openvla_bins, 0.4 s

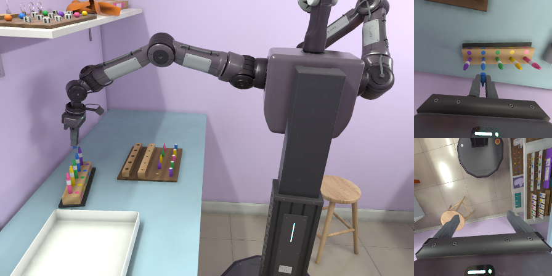R 395 -130 1499, -5 91 41, -99 -10 11, 110. L -515 16 1244, -20 89 40, 5 42 -91, 11. Base. Camera 730, 5 -91 -42

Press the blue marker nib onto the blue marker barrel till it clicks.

128 128 128 128 128 128 255 129 135 131 128 128 128 0 128 128 128
